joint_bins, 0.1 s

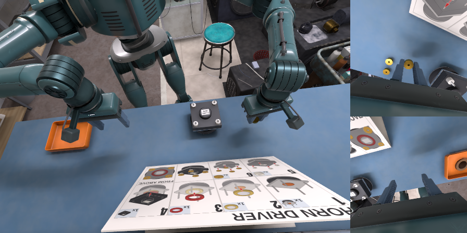R joints 103 47 -92 109 -79 94 -97, 426 -189 164, 0 -1 -100, -36 -93 1, 68. L joints 81 33 -78 72 81 -94 25, 566 218 66, 0 0 -100, -22 -98 0, 24. Torso joints 380. Base. Camera 705 -56 587, -45 8 -89, 41 90 -13

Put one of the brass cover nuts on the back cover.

128 128 128 128 128 128 128 157 130 131 128 143 132 125 180 34 129 128 128 128
